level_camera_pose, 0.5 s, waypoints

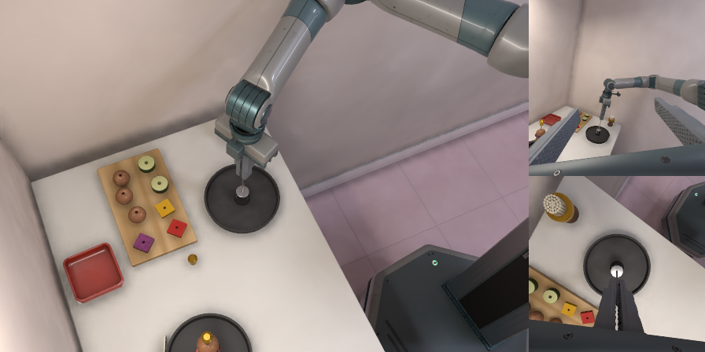R 26 1130 592, 0 100 0, 78 0 -63, 4. L 421 761 133, -61 7 79, 72 -38 58, 128. Camera 1285, 6 89 46, 100 -6 0
R506783398500600500578500437004 L605690283439507579572462558128

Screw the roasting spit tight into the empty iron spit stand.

R507783398500600500463500407000
